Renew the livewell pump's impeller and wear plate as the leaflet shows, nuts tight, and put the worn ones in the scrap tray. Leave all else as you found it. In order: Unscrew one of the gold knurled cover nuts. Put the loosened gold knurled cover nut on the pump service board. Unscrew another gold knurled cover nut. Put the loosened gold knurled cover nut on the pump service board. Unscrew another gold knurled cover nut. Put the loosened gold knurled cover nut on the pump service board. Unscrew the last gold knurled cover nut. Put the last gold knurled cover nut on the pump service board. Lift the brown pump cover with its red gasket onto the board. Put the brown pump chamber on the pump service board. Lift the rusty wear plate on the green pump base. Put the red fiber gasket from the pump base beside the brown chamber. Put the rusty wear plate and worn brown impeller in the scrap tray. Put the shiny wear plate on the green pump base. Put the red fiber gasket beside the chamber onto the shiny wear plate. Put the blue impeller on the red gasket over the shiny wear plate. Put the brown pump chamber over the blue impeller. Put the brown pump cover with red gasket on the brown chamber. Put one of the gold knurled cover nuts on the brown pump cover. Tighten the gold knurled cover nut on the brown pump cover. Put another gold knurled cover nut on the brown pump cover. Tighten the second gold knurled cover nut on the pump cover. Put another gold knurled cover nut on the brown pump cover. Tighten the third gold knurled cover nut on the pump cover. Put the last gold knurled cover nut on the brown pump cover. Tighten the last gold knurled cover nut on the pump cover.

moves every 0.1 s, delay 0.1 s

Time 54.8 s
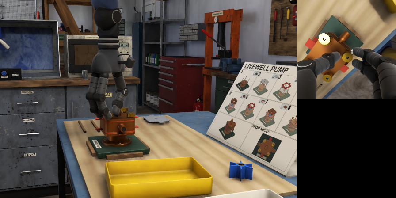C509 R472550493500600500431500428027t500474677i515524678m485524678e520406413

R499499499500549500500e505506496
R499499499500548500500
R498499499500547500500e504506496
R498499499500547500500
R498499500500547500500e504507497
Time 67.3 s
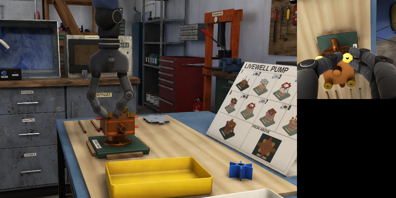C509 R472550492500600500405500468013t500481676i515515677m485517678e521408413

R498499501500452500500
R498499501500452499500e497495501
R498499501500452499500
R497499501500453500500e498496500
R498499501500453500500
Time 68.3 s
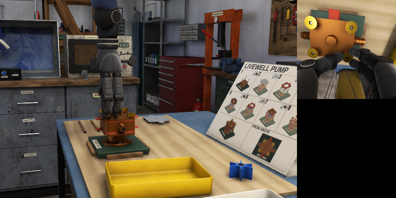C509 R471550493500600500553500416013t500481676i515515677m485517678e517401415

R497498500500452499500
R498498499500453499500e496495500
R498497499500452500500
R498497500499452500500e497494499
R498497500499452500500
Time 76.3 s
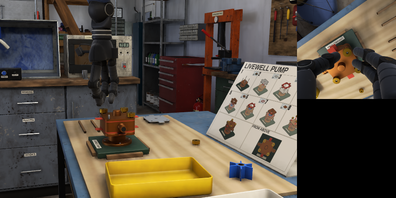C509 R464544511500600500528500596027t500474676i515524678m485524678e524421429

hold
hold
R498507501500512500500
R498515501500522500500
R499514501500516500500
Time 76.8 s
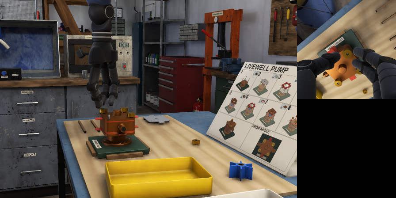C509 R464547511500600500543500590027t500474676i515524678m485524678e525425430

R499507500
R498503500
R498502500
hold
hold
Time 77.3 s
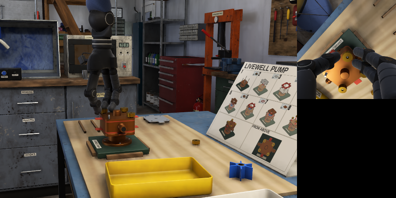C509 R464550511500600500547500588027t500474676i515524678m485524678e526427431

hold
Rt500504500i500495500m500495500
hold
Rt500504500i500495500m500495500
Rt500504500i500495500m500495500
Rt500504500i500495500m500495500
Rt500499500i500499500m500499500
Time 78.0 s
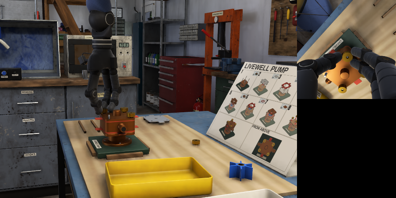C509 R464550511500600500547500588017t500479676i515518678m485519678e526427431

Rt500502499i500499499m500498499
R498499501500497500500t500506498i500497498m500496498
R499499500500481500500t500508497i500495498m500495498e498496499
R499499500500462500500
R499499500500453499500m500495498e497493499
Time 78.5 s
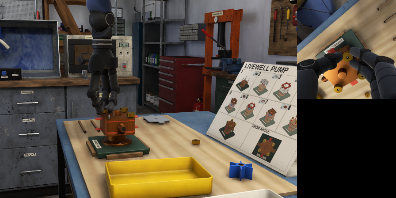C509 R464550511500600500519500598013t500481676i515516677m485517678e525425430

R500499500500452499500
R500499501500452500500e497493498
R500499501499452500500
R500498501499452500500e497492500
R499499501500452500500
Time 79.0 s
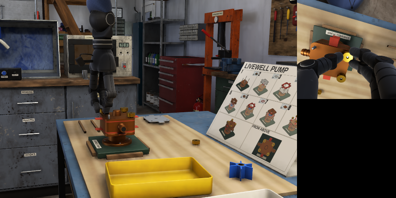C509 R465550511500600500435500576012t500481675i515515677m485516677e523421431

R499499501500452500500e497493499
R499499501500452500500
R499498502500452500500e496492500
R499498502500452500500
R498499501500453499500e495492501
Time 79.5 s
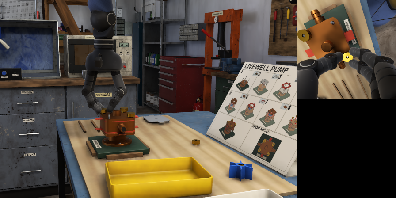C509 R465550512500600500400500495012t500481675i515516677m485516677e521416431

R498499501500452499500
R498499501500452500500e495491501
R498499501500453500500
R498499501500452500500
R498499501500452500500e495493501
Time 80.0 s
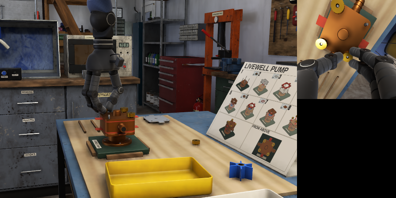C509 R465550512500600500443500418012t500481675i515516677m485516677e518411432

R498499501500452500500
R498499501500452499500
R498499501500452499500e493491502
R498499501500452500500
R498499500499453500500e494492501
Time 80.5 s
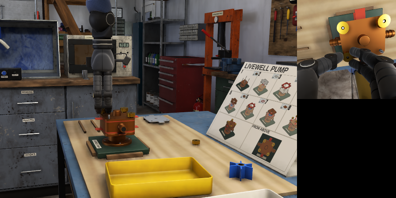C509 R465550513500600500529500404012t500482675i515516677m485516677e514406434

R498499500500453500500
R498498500500452500500e494491501
R498499500500452500500
R498499500500452500500e493491502
R499499500500452500500
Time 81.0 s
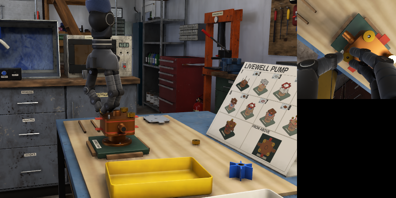C509 R464550512500600500593500464012t500482675i515516677m485516677e510400435

R499499500500452499500
R499499500500452499500e492491502
R499499500499452500500
R499498500499454500500
R499499501500469500500
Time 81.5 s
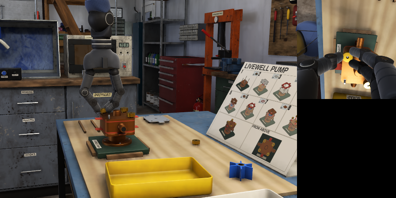C509 R464550512500600500586500551012t500481675i515516677m485516677e505395436

R499499501500487500500
hold
hold
hold
R499499501500504500500t500502500i500499500m500499500e500500500
R499499502500521500500t500499500i500501500m500501500e503503499
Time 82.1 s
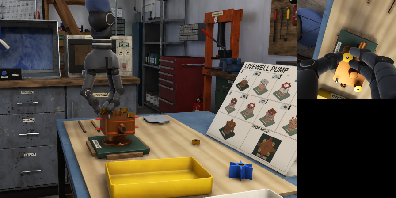C509 R464550511500600500580500560012t500481675i515516677m485516677e505394436

R498499502501539500500t500498500i500502500m500502500
R499499502501547499500t500497500i500504500m500503500
R499499502500548500500t500497500i500505500m500503500e509511499
R499499501500547500500
R498499501500547500500i500504500m500503500
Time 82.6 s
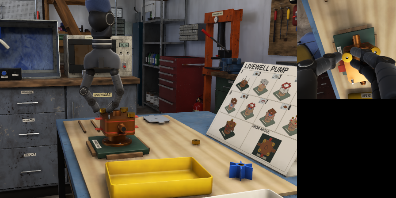C509 R464550512500600500599500490020t500477676i515520677m485520678e509399435

R499500501500548500500t500499500e509511498
R499500501500547500500t500499500i500503500m500503500
R499499501500547500500t500498501i500502501
R499499500500547500500e508511497
R500499500500548500500
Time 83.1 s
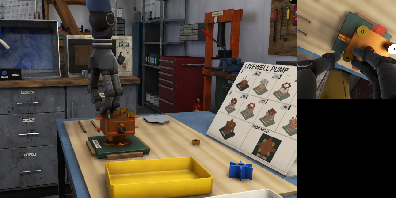C509 R464550513499600500554500416026t500475676i515523678m485524678e513405434

R500499500500547499500e507510497
R500499500500547500500
R499499500500548500500e508511497
R499499500500548500500
R499499500500547499500e506509498
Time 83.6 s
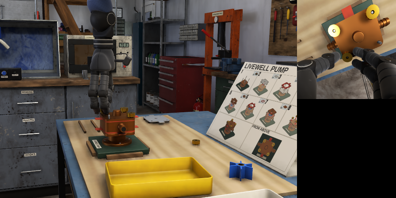C509 R465550512500600500467500406027t500474677i515524678m485524678e517410432

R499500500500547500500
R499499500500547500500e507510497
R500499499500547500500
R499499499500547500500e506509497
R498500499500547500500
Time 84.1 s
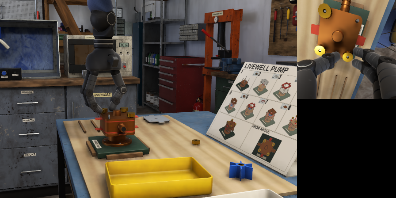C509 R465550512500600500406500467027t500474677i515524678m485524678e520415431

R498499500500548500500
R498499500500548500500e505510499
R498500500500547500500
R497499500500547500500e505509499
R497499499500547500500
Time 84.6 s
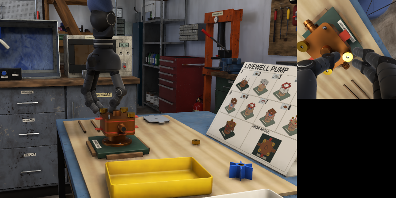C509 R465550512500600500415500553027t500475677i515524678m485524678e523420431

R498499500500547500500e505510498
R498500500500548500500
R498499500500547500500e504509499
R498499500500547500500
R497499501500548500500
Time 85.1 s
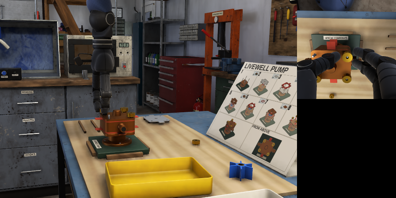C509 R465550511500600500489500599027t500474677i515524678m485524678e525424430

R497499501500546500500e504509499
R498499501500531499500
R499499501500512499500
R498499500500502500500
hold
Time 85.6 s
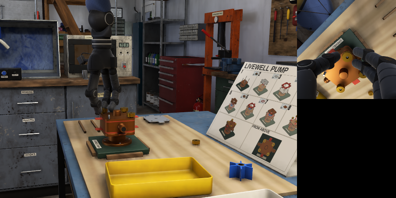C509 R464550512500600500543500590027t500474677i515524678m485524678e526426431

R499499500500500500500
hold
Rt500506500i500495500m500496501
hold
Rt500506500i500495500m500495500
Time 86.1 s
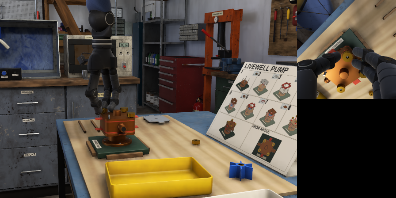C509 R464550511500600500543500590020t500478677i515521678m485522678e526426431

Rt500505500i500495500m500494500
Rt500503499i500499499m500498499
Rt500505498i500498499m500497499
Rt500508497i500496498m500495498
Rt500508497m500495498
R499499501500492500500t500509497i500495499m500494498
R499499501500474500500i500495499
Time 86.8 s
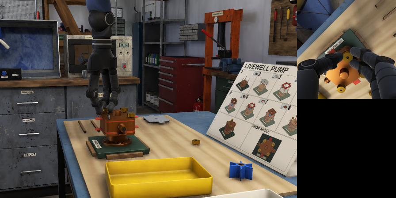C509 R464550511500600500538500592011t500483676i515516677m485517677e526426431

R500499501500459500500e498494498
R500499501500453500500i500497499
R499499501500451500500e497492498
R500499501500451500500
R499499501500451499500t500508497
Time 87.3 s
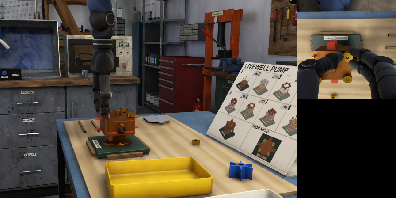C509 R465550511500600500456500590011t500482677i515515677m485517677e524422430

R499499502500452499500e496492501
R499499502500452500500
R499499502500452500500e496492500
R499499502500451500500
R498499502500451500500
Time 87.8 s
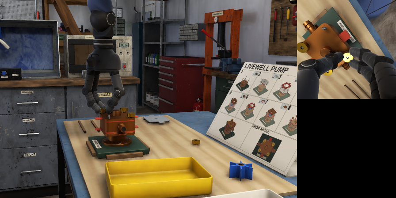C509 R465550512500600500402500521012t500482677i515515677m485517677e522417431

R498499502500452500500e495492501
R498499502500453499500
R498499502500453499500
R498499501499452500500e496493501
R498499501499452500500
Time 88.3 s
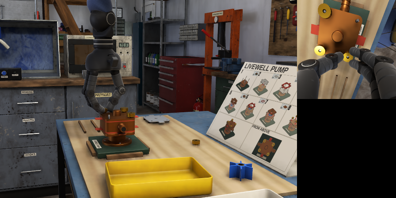C509 R465550512500600500423500436012t500482677i515516677m485517677e519412432

R497499501500452500500e495491500
R497499501500452500500
R497499501500452500500e495492501
R498499501500452500500
R498499500500452500500e494492501
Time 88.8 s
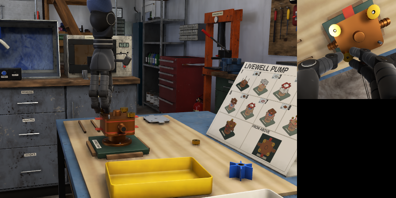C509 R465550513500600500504500400012t500482677i515516677m485517678e515407433

R498499500500452500500
R498499500500452500500
R498499500500452500500e493491502
R498499500500452499500
R498499500500452499500
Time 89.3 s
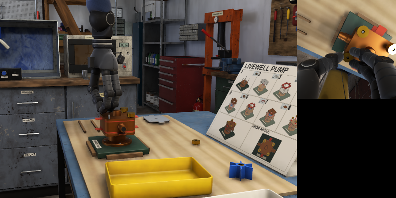C509 R464550512500600500581500442012t500482677i515516677m485517678e510401435

R499499500500453500500e494493501
R499499500500452500500
R499499500500452500500
R499499500500452500500e492492502
R499499500500453500500
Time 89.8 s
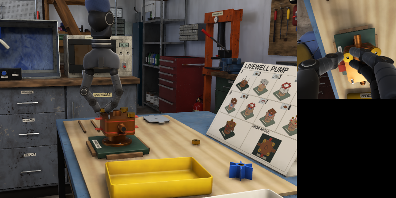C509 R464550512500600500596500528012t500482677i515516677m485517678e506396436

R499499500500457499500
R500499501500474500500
hold
R499499502500499500500
hold
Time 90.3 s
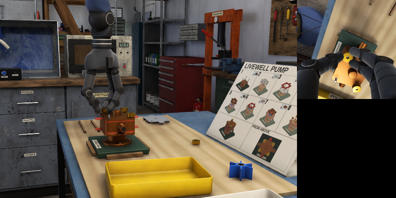C509 R464550511500600500577500564012t500482677i515516677m485517678e505394436

Rt500506498i500497499m500497499
Rt500502500i500499500m500499500
R499499502500505500500t500499500i500501500m500501500
R499499502500523500500t500498500i500503500m500502500e503504500
R499500502500540499500t500497499i500504500m500504500
R499500502500548499500t500496499i500505500m500505500
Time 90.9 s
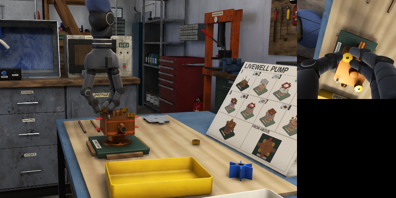C509 R464550512500600500589500545017t500479677i515517677m485519678e506396436

R498499501500548500500t500495499i500506500m500506500e511512496
R499499500501548500500t500496500m500504500
R499499501501548500500t500498500m500502500e508510497
R499500501500547500500
R499499501500548500500
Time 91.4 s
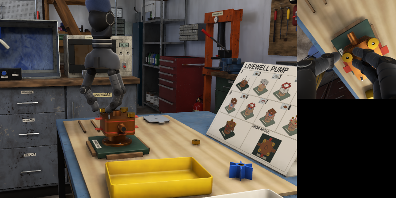C509 R464550512500600500590500457028t500474676i515524677m485525678e510401435

R499499501500548500500e509512497
R500499501500548500500
R499499501500547500500e508511498
R499499500500547500500i500501501
R499499500500548500500e508510497
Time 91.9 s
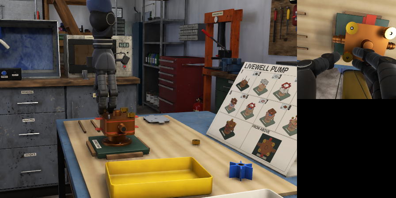C509 R465550513500600500523500403028t500474676i515523677m485525678e515407433

R500500500500548500500
R500499500500547499500e507510498
R499499500500547499500
R499499500500548500500e507510497
R499500499500548500500
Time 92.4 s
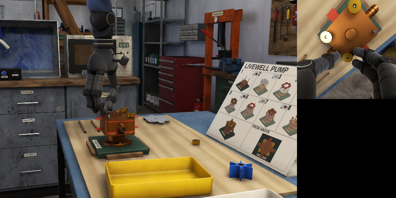C509 R465550512500600500437500422028t500474676i515524678m485525678e518412432

R499499499500548500500e506510497
R498499499500548500500
R498499499500547500500e506511497
R498500500500548500500
R498499500500547500500e506510498
